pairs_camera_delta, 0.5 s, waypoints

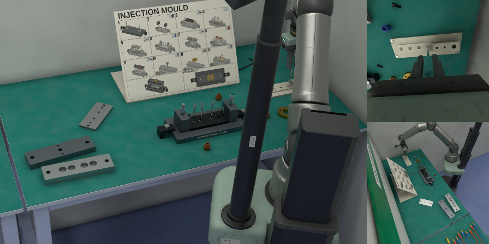R 379 -200 2062, -6 79 61, 92 -19 34, 19. Base. Camera 1173, 7 -79 -61

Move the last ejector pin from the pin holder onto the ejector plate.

position x=-2 y=+20 z=+16 rotation rx=+0.1 ry=+0.0 rz=+0.0
